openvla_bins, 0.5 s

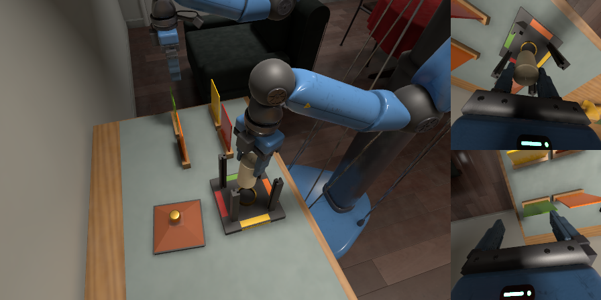R -157 -251 759, 0 63 78, 25 75 -61, 94. L 59 29 588, -8 63 77, 63 63 -45, 47. Base. Camera 661, 0 -63 -78

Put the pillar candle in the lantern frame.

128 128 128 128 128 128 255 127 157 160 130 139 119 101 128 128 128
